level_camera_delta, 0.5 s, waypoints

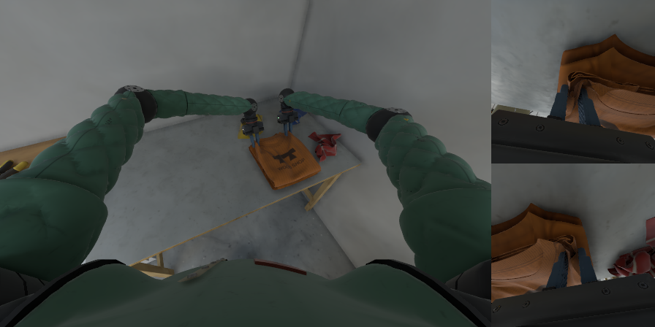R 258 688 739, 16 89 -43, 93 1 35, 18. L 57 688 647, 19 87 -45, 91 1 40, 18. Base. Head 0 53. Camera 1553, 0 80 60, 100 0 0

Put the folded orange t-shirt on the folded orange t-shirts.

R522500509505511502507 L479500491502500501507 B500500500 E500500
